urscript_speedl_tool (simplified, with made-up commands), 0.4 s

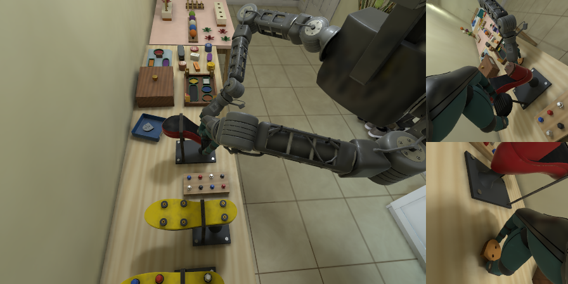R 13 789 717, -29 92 25, -68 -1 -74, 25, tips 13 18 124, 14 72 125, 6 44 71, -10 41 62. L 6 530 389, -39 92 -3, 8 0 -100, 23, tips 16 -21 124, 15 -73 126, 6 -45 62, -11 -43 55. Base. Camera 804, 5 80 60, 100 -6 0

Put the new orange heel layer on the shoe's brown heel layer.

right: speedl(in_tool([-0.005, -0.001, -0.012, 0.00, 0.00, 0.00]), a=5)
right: rq_move(229)
right: set_thumb([0.000, 0.000, 0.000])
right: set_index([0.000, 0.000, 0.000])
right: set_middle([0.000, 0.000, -0.006])
right: set_ring([0.000, 0.003, -0.006])
left: speedl(in_tool([0.000, 0.000, 0.000, 0.00, 0.00, 0.00]), a=5)
left: rq_move(233)
left: set_thumb([0.000, 0.000, 0.000])
left: set_index([0.000, 0.000, 0.000])
left: set_middle([0.000, 0.000, 0.000])
left: set_ring([0.000, 0.000, 0.000])
set_base([0.000, 0.000, 0.000])
